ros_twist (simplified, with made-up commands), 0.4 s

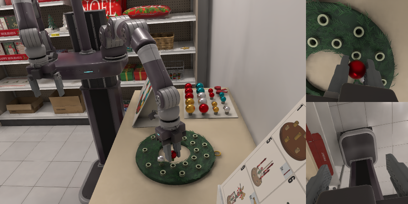R 349 -28 262, 0 0 -100, 0 -100 0, 94. L 520 473 78, 5 3 -100, 58 -81 0, 28. Base. Camera 1136 501 616, -88 -12 -46, -9 99 -8

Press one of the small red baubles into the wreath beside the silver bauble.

right_twist: {linear: {x: 0.000, y: 0.000, z: 0.000}, angular: {x: 0.00, y: 0.00, z: 0.00}}
right_gripper: {position: 0.094}
left_twist: {linear: {x: -0.001, y: -0.001, z: -0.052}, angular: {x: 0.00, y: 0.00, z: 0.00}}
left_gripper: {position: 0.000}
cmd_vel: {linear: {x: 0.000, y: 0.000}, angular: {z: 0.000}}
